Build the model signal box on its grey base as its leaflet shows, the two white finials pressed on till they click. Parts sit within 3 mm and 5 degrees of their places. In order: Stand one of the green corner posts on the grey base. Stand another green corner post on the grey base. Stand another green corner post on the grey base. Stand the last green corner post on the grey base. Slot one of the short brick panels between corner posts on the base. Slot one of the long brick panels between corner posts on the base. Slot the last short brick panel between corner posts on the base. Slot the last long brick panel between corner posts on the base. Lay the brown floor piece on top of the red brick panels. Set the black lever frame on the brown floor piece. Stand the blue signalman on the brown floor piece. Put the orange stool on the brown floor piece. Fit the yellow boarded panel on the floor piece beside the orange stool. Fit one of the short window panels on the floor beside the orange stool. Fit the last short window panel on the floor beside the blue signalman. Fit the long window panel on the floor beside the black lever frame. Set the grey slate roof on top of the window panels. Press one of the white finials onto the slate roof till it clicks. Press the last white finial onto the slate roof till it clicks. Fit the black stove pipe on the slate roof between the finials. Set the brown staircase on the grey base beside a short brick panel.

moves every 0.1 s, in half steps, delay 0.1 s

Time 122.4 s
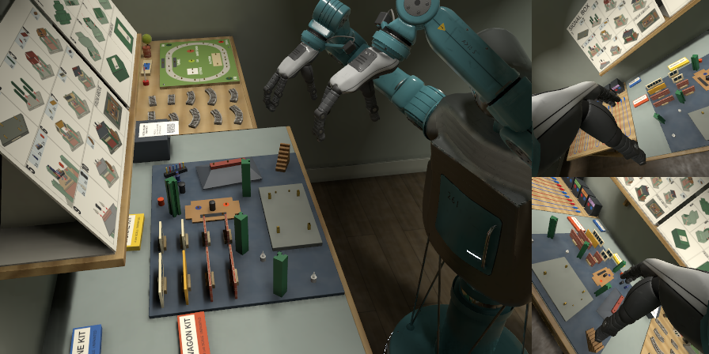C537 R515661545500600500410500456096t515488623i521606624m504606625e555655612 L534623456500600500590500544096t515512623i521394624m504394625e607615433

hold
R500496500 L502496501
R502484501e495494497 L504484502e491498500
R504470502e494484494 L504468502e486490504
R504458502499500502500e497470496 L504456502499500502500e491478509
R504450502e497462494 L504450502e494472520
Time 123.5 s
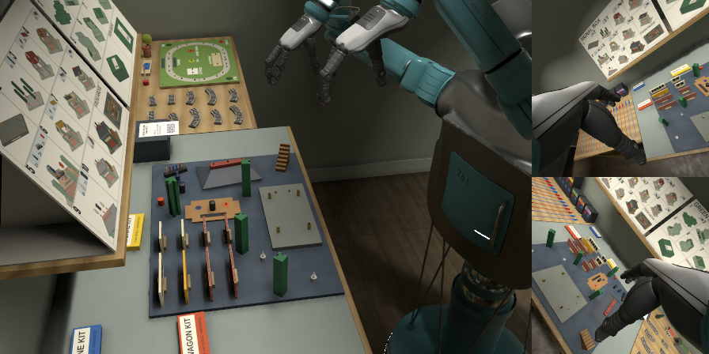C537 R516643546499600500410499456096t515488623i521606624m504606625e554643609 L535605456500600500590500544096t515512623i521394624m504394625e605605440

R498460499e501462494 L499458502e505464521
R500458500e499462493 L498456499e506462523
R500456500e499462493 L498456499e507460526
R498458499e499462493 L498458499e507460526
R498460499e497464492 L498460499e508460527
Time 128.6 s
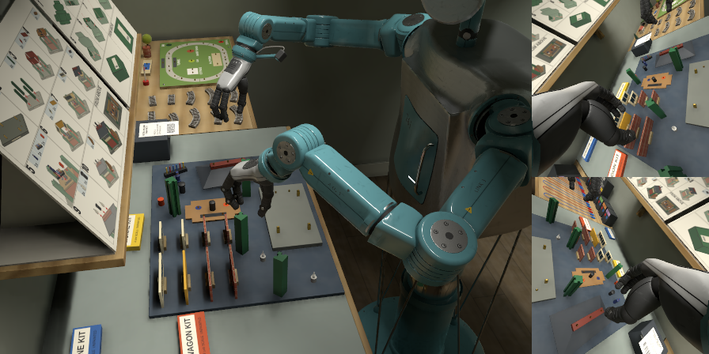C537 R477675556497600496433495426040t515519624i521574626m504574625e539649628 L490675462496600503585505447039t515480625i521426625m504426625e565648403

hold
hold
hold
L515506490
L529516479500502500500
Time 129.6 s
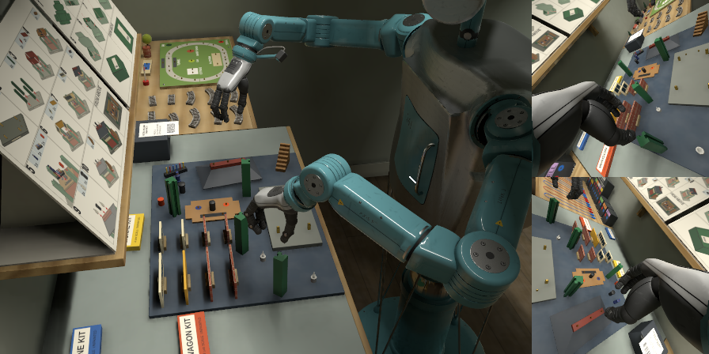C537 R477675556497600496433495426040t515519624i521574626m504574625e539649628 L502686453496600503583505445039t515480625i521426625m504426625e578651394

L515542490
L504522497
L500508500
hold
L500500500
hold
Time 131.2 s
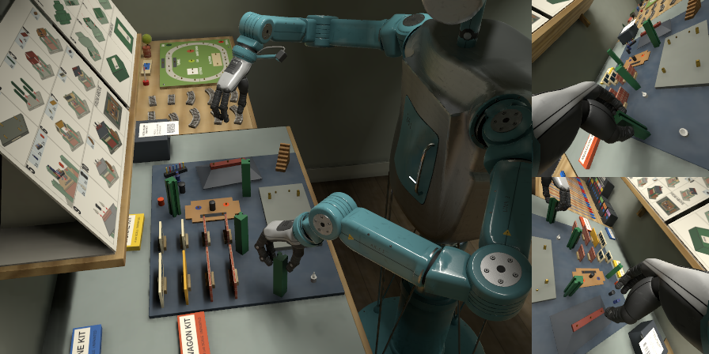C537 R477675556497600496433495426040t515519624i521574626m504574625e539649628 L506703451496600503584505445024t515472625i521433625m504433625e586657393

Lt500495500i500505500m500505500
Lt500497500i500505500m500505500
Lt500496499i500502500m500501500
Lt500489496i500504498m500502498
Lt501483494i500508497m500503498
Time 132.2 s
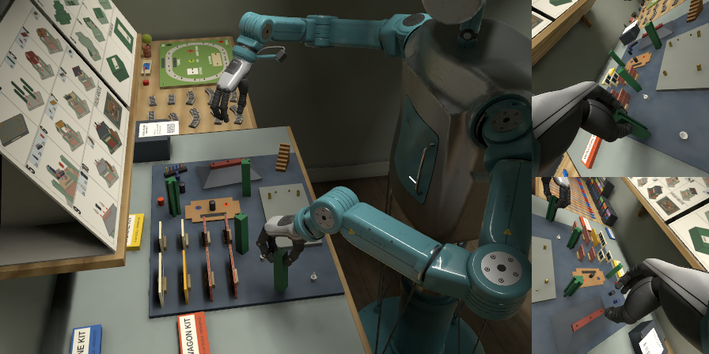C537 R477675556497600496433495426040t515519624i521574626m504574625e539649628 L506700452496600503585505447017t515468624i521436625m504436625e585656393

L528470576500468500500
L531476582500466500500e450518530
L532480585500464500500e436522543
L532482585500462500500
L532486585501462498500
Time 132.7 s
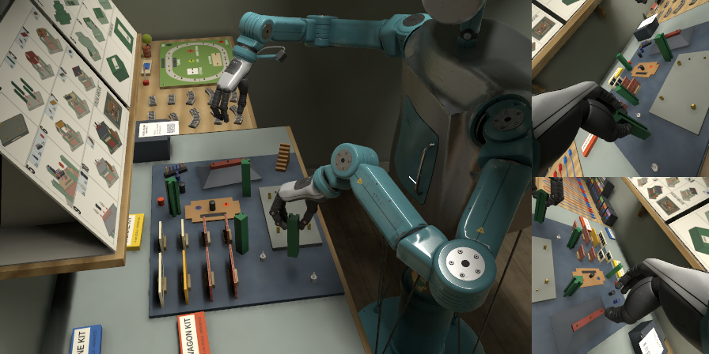C537 R477675556497600496433495426040t515519624i521574626m504574625e539649628 L514693472495600501597505474017t515468624i521436625m504436625e575660399

L533490583501464498500
L533496583500464500500
L531502582500464500500e426512606
L527510569500470500500e440492588
L519520546500480500500e462486555
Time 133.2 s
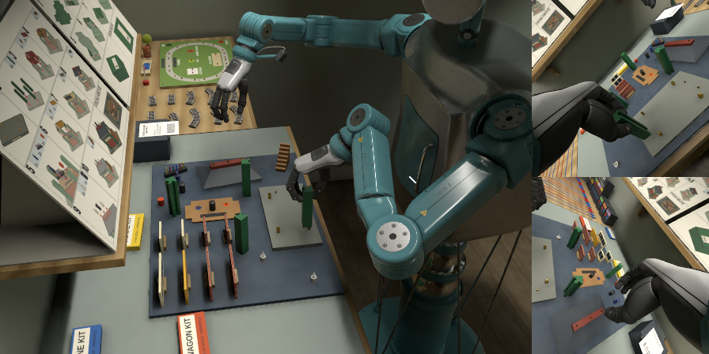C537 R477675556497600496433495426040t515519624i521574626m504574625e539649628 L522691494495600500600505507017t515468624i521436625m504436625e555667423

L510522523500490500500e482492526
Le493496510
hold
L500500500501500498500
hold
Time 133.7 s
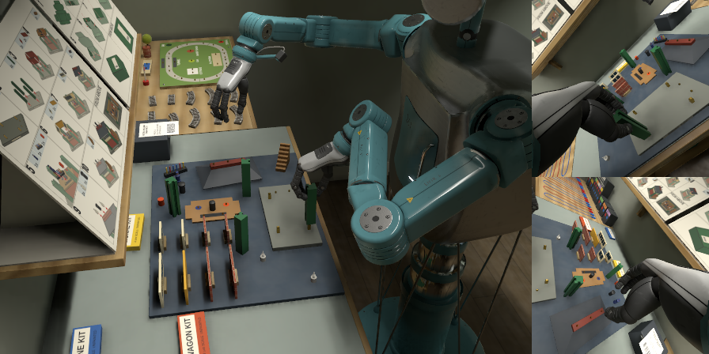C537 R477675556497600496433495426040t515519624i521574626m504574625e539650628 L524694498494600499599506514017t515468624i521436625m504436625e549665431

hold
hold
L500502500498502504500e498492499
L500504500495502504500e496486500
L500508500498502504500e495484497
L500512500499502502500e497490496
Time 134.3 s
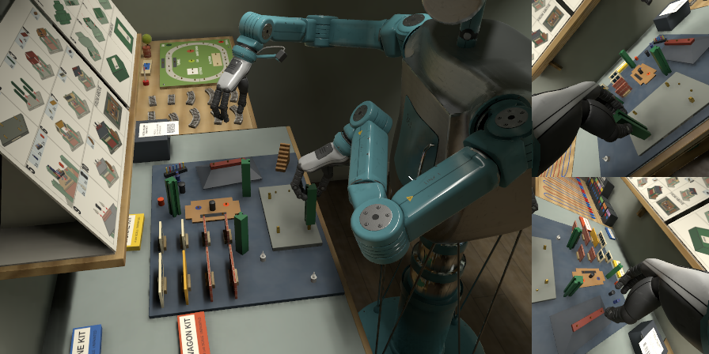C537 R477675556497600496433495426040t515519624i521574626m504574625e539649628 L524695498493600498599507513017t515468624i521436625m504436625e549664431

L500516500e502498496
L500518500e504504497
L500520500
L500518500
L500512500
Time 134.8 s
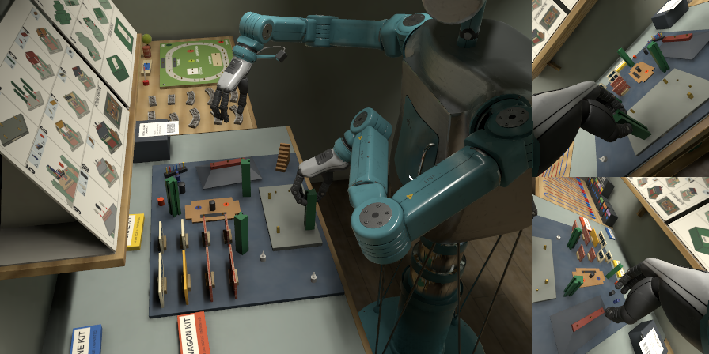C537 R477675556497600496433495426040t515519624i521574626m504574625e539649628 L524699498492600498599508512017t515468624i521436625m504436625e549663430

hold
hold
hold
hold
R484496483503502504500 L500500500t500493499i500505499m500503499
R466494462504504505500 L500498500t500499500i500500501m500501500
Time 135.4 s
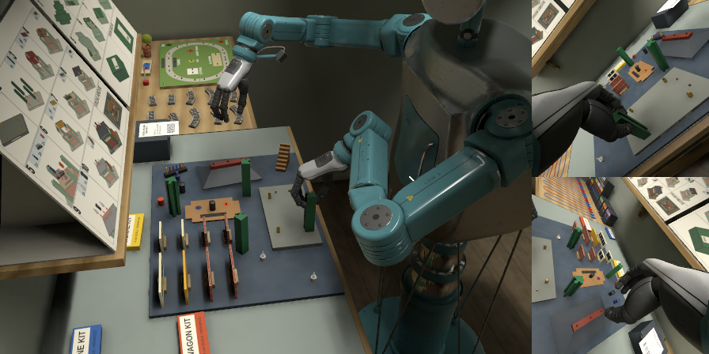C537 R477675556497600496433495426040t515519624i521574626m504574625e539649628 L524700498492600498599508512017t515468624i521436625m504436625e549664430

R447504438507506508500 Lt500501500i500499500m500499500
R435516423511508510500 Lt500501500i500498500m500498500
R429524415511510513500 Lt500502499i500498499m500497499
R428530414511510513500 L500498500t500502500i500497500m500497500
R428534417511510513500 L500480500t500507500i500494500m500494500
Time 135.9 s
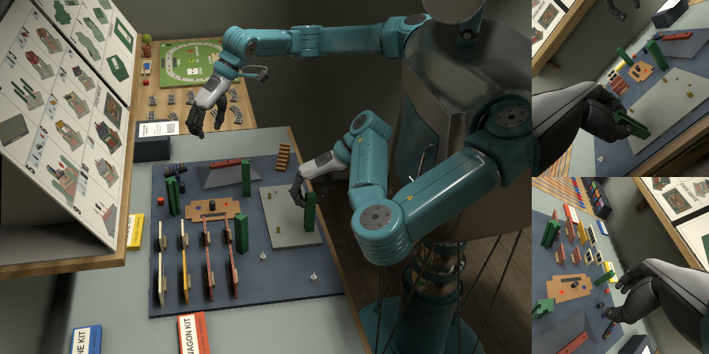C537 R459679536488599506428496430040t515519624i521574626m504574625e525650605 L524700498492600498599508512023t515471624i521433625m504433625e549664430

R430538418511508513500 L499460497i500495500e487466500
R431544421510508512500 L496442491500506500500e482432483
R437548426510508512500 L490432477500512500500t500503500e492412460
R454548446509506509500 L480436456501524498500e520424427
R472542467 L471446439501534498500e550444402
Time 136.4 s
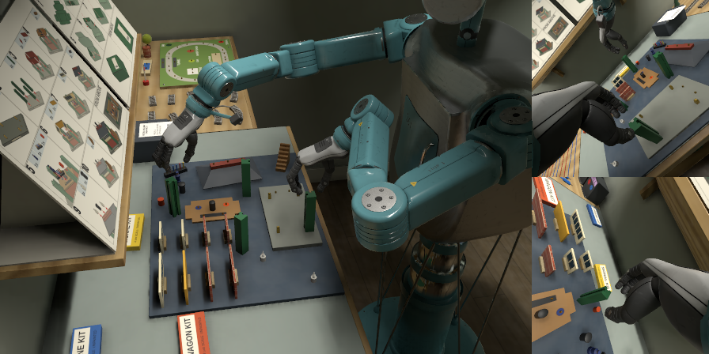C537 R443689518481597515424496435040t515519624i521574626m504574625e521650581 L523687495492600498600508506034t515477624i521428625m504428625e547652426

R487528486503502504500 L467456433501538498500e568470400
L467462430501538498500e576482411
R499500502499500502500 L467468430501538498500
L468472431501540498500
L468476431500540500500
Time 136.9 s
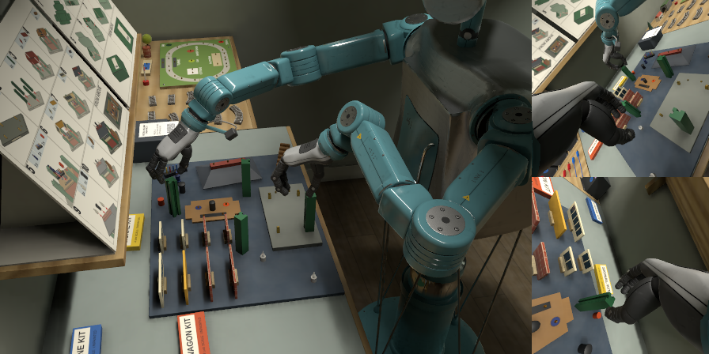C537 R441694516480596517424495436040t515519624i521574626m504574625e521650573 L513676475495600502595506468035t515478624i521428625m504428625e567642400

L469482434500538500500
L475496448500528500500
L484508467500518500500
L492510485498510499500
hold
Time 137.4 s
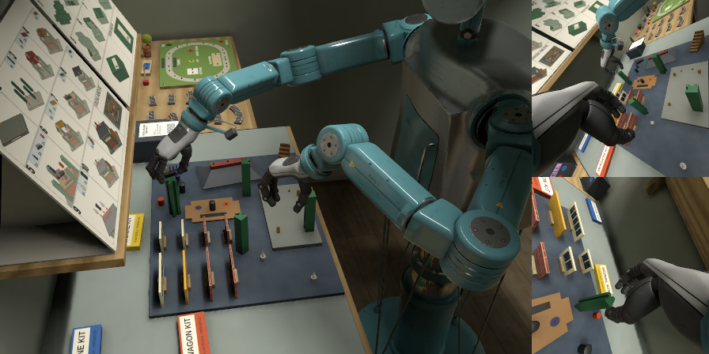C537 R441694516480596517424495436040t515519624i521574626m504574625e521650573 L508675464495600503585505448035t515478624i521428625m504428625e576641394

hold
L500502500
hold
R501510498
R499528497500498500500
R498542499
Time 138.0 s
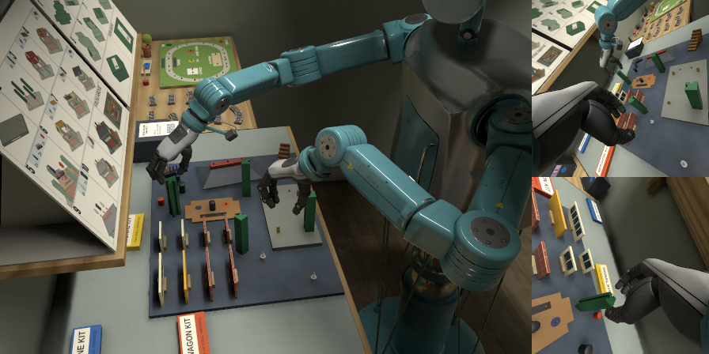C537 R441695516479596517424495436040t515519624i521574626m504574625e521651573 L508675464496600502585505447035t515478624i521428625m504428625e576641394

R500542500
R500530500t500505500i500494500m500495500
R500518500
R500508500t500505500i500494500m500495500
Rt500504500i500494500m500495500
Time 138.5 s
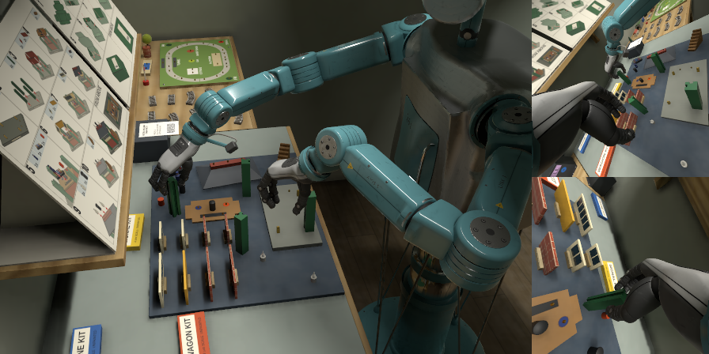C537 R441703516480596517424495435030t515524624i521569626m504570625e522655571 L508675464496600502585505448035t515478624i521428625m504428625e576641394

Rt500504500i500494500m500495500
Rt500504500i500494500m500495500
Rt500504500i500494500m500495500
R500500500t500504500i500494500m500495500
Rt500499500i500499499m500495500
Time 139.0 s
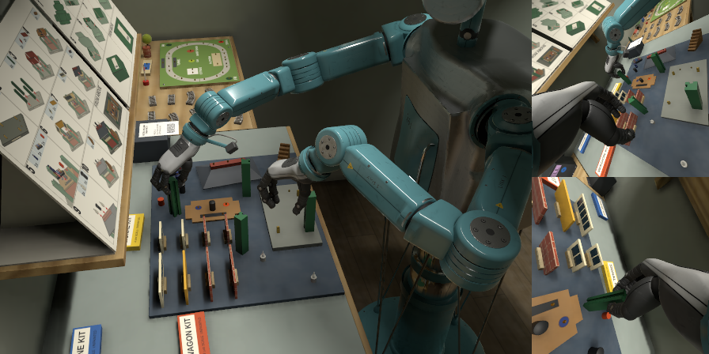C537 R441703515479596517424495435020t515528625i521562626m504563625e522655571 L508675464496600502585505448035t515478624i521428625m504428625e576641394

Rt500502500i500497499m500499500
Rt501509498i500494498m500499499
Rt501516495i499490497m500498498
R504490502t501518495i499489497m500496498
R508470502500502500500i499488496
